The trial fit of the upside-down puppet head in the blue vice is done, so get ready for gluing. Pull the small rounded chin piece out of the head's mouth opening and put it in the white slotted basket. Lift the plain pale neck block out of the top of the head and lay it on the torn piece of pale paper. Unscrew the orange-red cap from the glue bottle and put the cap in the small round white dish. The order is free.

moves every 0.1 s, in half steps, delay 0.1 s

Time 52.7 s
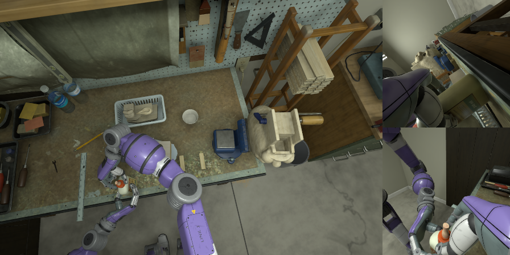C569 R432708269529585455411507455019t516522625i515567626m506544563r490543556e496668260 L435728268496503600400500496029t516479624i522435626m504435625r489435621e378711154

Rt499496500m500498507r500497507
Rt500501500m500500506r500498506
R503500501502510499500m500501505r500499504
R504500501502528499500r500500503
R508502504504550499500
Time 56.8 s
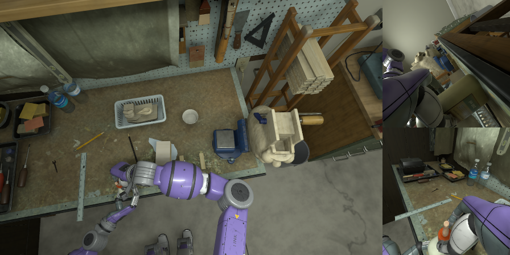C569 R433708269483589457414508550012t516528624i515566625m507544565r490541557e531674258 L435728268496504600400500496029t515478624i519434625m505435625r488435621e379711154

R492500503492404501500
R491500499492404501500m500501499r500502499
R493500498492412501500
R495500498496432499500
R497498499498452501500
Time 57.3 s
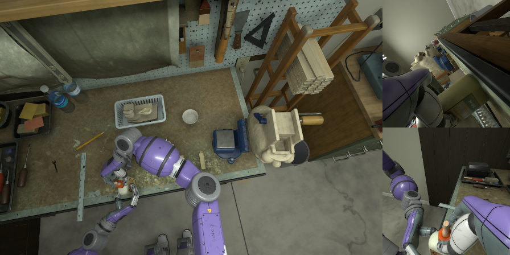C569 R432708269524585453407507465012t515528624i515566625m507545562r490544555e502669261 L434728268496504600400500496029t515478624i519434625m505435625r487435621e379711154

R499500498500476500500
R500500500
hold
hold
Rt501511497i501489497
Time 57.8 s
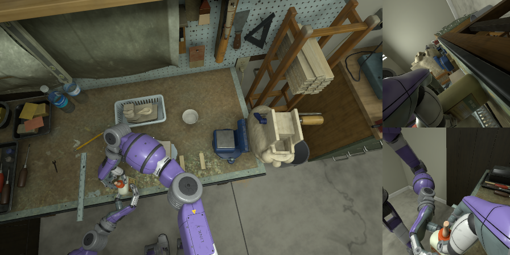C569 R432707269529585456411507455012t515528624i515566625m507545562r490544555e497667260 L434728268496504600400500496029t515478624i519434625m505435625r487435621e378711154

Rt500503500i500497500 Lt506447472i501532484
Rt500499500i500501500
Rt500499500i500501500
Rt500499500i500502500
Rt500498500i500502500
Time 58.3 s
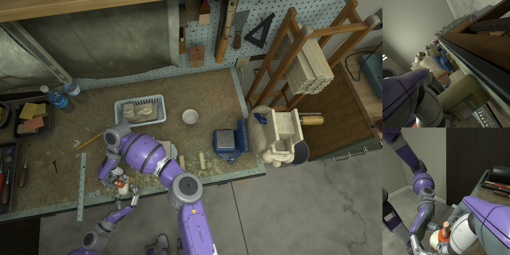C569 R432707269529585456411507455016t514525625i515568625m507545562r490544555e497667260 L434728268496503600400500496029t515478624i521434625m505435625r488435621e379711154

Rt500494500i500506500m500499503r500499503
Rt501494500m500499507r500497506
Rm500499509r500497507
Rt500499500i500502500r500498507
Rm500500505
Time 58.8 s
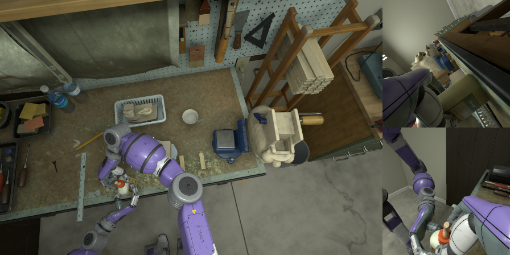C569 R432707269529585456411507455024t515519625i515574625m507543571r490540563e497667260 L435728268496503600400500496029t515478624i521434625m505435625r488435621e378711154

Rr500500503
R500500500500506500500
R503500501502524499500r500500501
R505500502504546501500
R507500502504572501500e615528506
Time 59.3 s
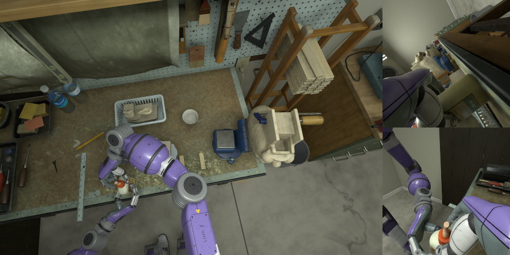C569 R432708269518586452403508478024t515520625i515574625m507543574r490540566e505670261 L434728268496503600400500496029t515478624i521434625m505435625r488435621e378711154

R509500501506588500500
R510500499507596502500
R508498497507596502500
R506500494507592502500e579518476
R504500494507594502500e550532474
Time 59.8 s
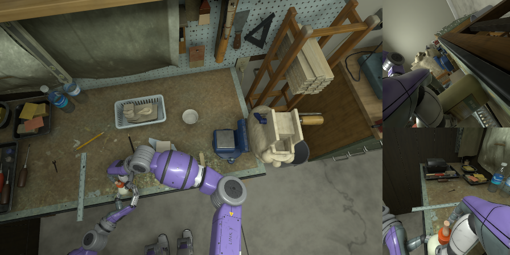C569 R433708269481589458416507553024t515520625i515574625m507543574r490540566e534675258 L435728268496503600400500496029t515478624i521434625m505435625r488435621e378711154

R504500494507594502500
R504500494507596502500
R500500494507596502500
R498498494506590500500
R499500496506572500500e431520503
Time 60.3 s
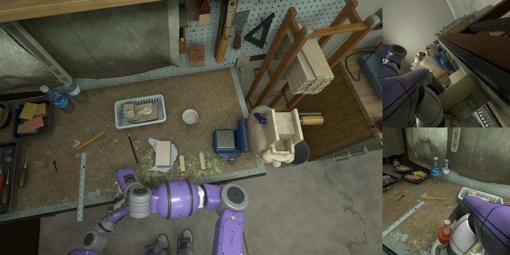C569 R433707269457590492484501599024t515520625i515574625m507543574r490540566e530685253 L435728268496503600400500496029t515478624i521435625m505435625r488435621e378711154

R499500498506550498500
R500502500503526497500
R499502498
hold
R500500500
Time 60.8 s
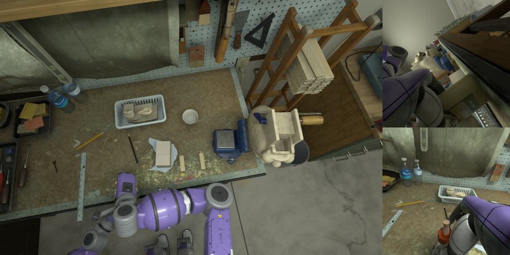C569 R433707269457590505508499600024t515520625i515574625m507543574r490540566e523687254 L435728268496503600400500496029t515478624i521434625m505435625r488435621e378711154

Rt500504500i500496500
Rt500506500i500494500
hold
Rt500505500i500494500
Rt500505500i500494500
Rt500505500i500499500
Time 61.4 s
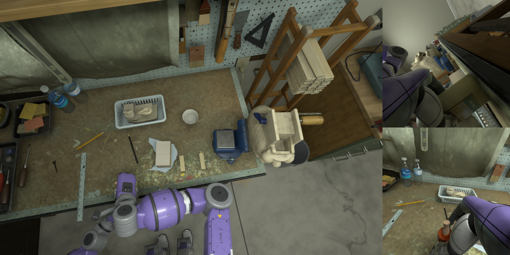C569 R433707269457590505508499600015t515526625i515569626m507543574r490540566e522687254 L435728268496503600400500496029t515478624i521434625m505435625r488435621e378711154

Rt500501499i500497499
Rt501507498i502490498m499500499r500500499
Rt501513496i502483495m500500497r500500497
Rt502517495i503481494
R500500500498496501500m500500497r500500497
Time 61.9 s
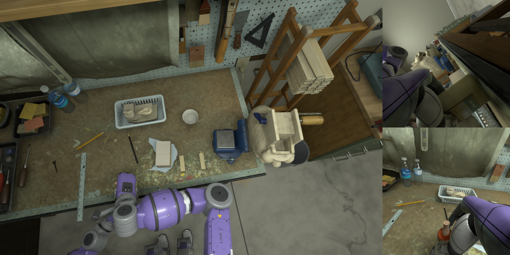C569 R433707269457590505508499600012t515528624i515566625m506544572r490540564e522687254 L435728268496503600400500496029t515478624i521434625m505435625r488435621e378711154

R501500502498478501500t502517495m500500497r500500497
R501500502496456501500m500500497e552478503
R499500504494430500500m500500497r500500497
R498502507491412499500
R498502507491406499500t501517495m500500497r500501497
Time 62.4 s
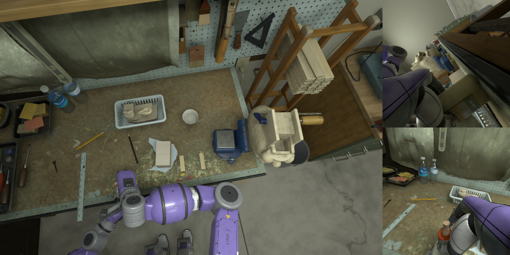C569 R432708269462590481461503592012t516528624i515566625m507544567r490540559e535680255 L434728267496503600400500496029t515479624i521435625m505435625r488435621e379711154

R498500505492408501500
R496500506492408501500m500500497r500501498
R494500506492408501500
R491498505490406501500m500501498r500501499
R490496501490402501500
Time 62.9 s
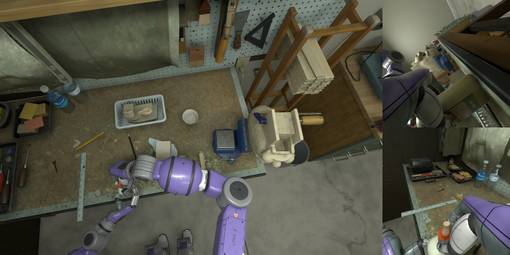C569 R433707269488588455409508540012t515528624i515566625m507544564r490542557e529673260 L435728268496503600400500496029t515478624i521434625m505435625r488435621e379711154

R491494499492402501500
R491494499494406502500
R492494496494424502500
R495494498496446499500
R499496498499470498500
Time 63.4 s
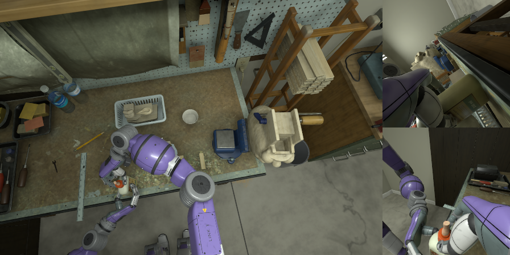C569 R432706269526585454409506460012t515528624i515566625m507545563r490542556e499667261 L434728268496503600400500496029t515478624i521434625m505435625r488435621e378711154

hold
hold
hold
R498492501 Lt505455481i499526489m500512496r500505499
R498482501 Lt501481496i500510497m499505499r500502500
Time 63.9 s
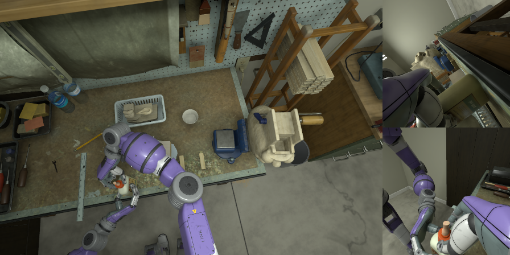C569 R432705269529585455411507455012t515528624i515566625m507545563r490542556e497666261 L434728268496504600400500496029t515479624i520434625m505435625r488435621e378711154

R498472501 Lt500501500i501500500m500499500r500499500
R501466504500502500500 Lt500501500i503499500r500498500
R513468519500510500500 Lt500501500i501498500m501498500r500497500
R529474541500520500500 Lt500501500i500498500m501498500r500497500
R553488566501534502500e562490514 Lt500504499i500496500m500495500r500495500
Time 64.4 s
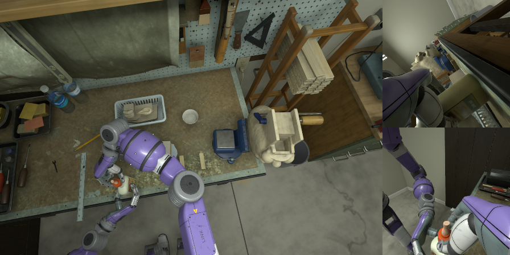C569 R435697273525585454408507462012t515528624i515566625m507545563r490542556e500663262 L434728268496504600400500496035t515482625i521431626m505432626r487432622e378711154

R571496585501544504500 L503500501t500506499i500490499m500489499r500490500
R580500593503550503500 Lt500509500i500486500m499486500r500486500
R578502593503552501500 Lt500511500i500484500m499483500r500483500
R578502593503550503500 Lt500514500i500483500m499483500r500482500
R578502593503552503500 Lt500516500i500483500m500482500r500483500
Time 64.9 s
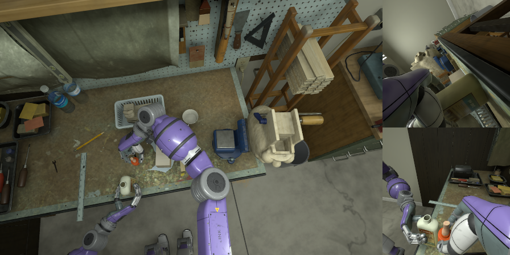C569 R451697294504586449400505501012t515528624i515566625m507545563r490542556e520662264 L435728268496504600400500496063t515492624i521415626m504415626r487415622e378711155

R580502593501552504500 Lt500513500m500487500r500487500
R577502592503550503500 L501500497t500508500i500493500r500492500
R577502592503550501500e534486499 L503496480
R577502592503552501500e525482500 L504492458
R577506592503556503500 L507490436
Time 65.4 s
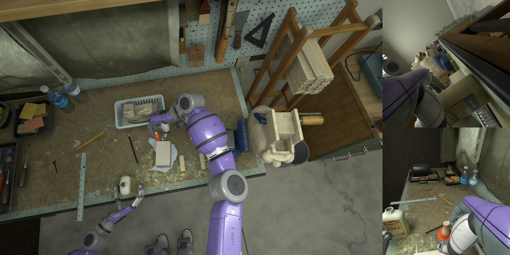C569 R474698322476587456415502552012t515528624i515566625m507545563r490542556e530660263 L435727263496504600400500496094t515508624i521399626m504399626r487398622e378710150

R572514583505558502500 L507484425
R561538570502564499500 L502470427
R550554557502572499500 L494456436
R541562545502576499500 L492458452
R537562540503576501500e565526468 L493468469
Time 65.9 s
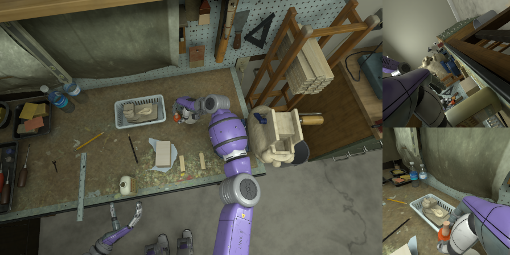C569 R488706339457587476454501589012t515528624i515566625m507545563r490542556e543665258 L435720247496504600400500496094t515508624i521399626m504399625r487398622e377701134

R535564539503576501500 L497482484
R533568539503576501500
R530570538502574499500
R527576535502570499500
R515572524503548501500
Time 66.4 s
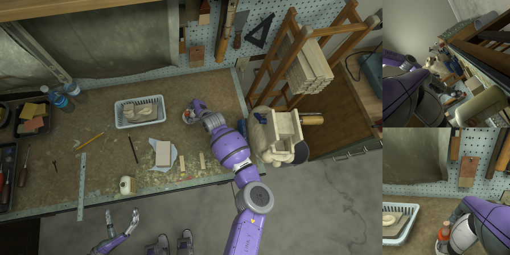C569 R498723351452587510521500598012t515528624i515566625m507545563r490542556e547670255 L435717244496504600400500496094t515508624i521399626m504399625r487398622e377699132

R505562513503522501500
R501540504500508500500
R500516500
hold
hold
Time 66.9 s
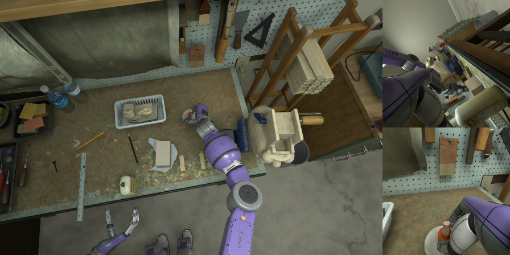C569 R500734354453587518536500593012t515528624i515566625m507545563r490542556e543674255 L435717244496504600400500496094t515508624i521399626m504399625r487398622e377699132

R498512501 L500500500
R496522499
R496526499
R497526499
R497526499
